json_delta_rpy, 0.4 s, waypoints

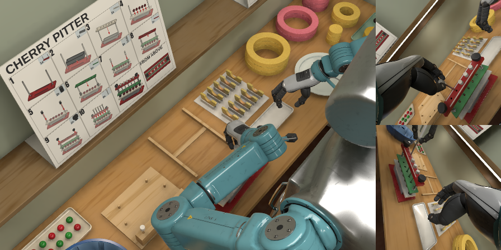R 323 -308 202, 6 5 -100, 78 62 7, 37, tips 15 21 124, 24 73 125, 7 73 125. L 331 -53 247, 7 -2 -100, -96 29 -7, 5, tips 16 -37 124, 24 -57 125, 7 -57 125. Base. Camera -44 588 1383, 38 -44 -82, -76 -65 0

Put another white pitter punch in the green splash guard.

{"right": {"grip": 0.38, "thumb": {"thumb_x": 0.2, "thumb_y": 0.1, "thumb_z": 0.0}, "index": {"index_x": 0.5, "index_y": 0.0, "index_z": 0.0}, "middle": {"middle_x": -0.1, "middle_y": -0.5, "middle_z": -0.1}}, "left": {"position": {"x": -0.2, "y": 0.8, "z": -12.3}, "rotation": {"roll": -0.1, "pitch": 0.0, "yaw": 0.0}, "grip": 0.00, "thumb": {"thumb_x": 2.0, "thumb_y": -13.0, "thumb_z": -4.0}, "index": {"index_x": -2.0, "index_y": 8.0, "index_z": -3.0}, "middle": {"middle_x": -1.0, "middle_y": 9.0, "middle_z": -4.0}}}
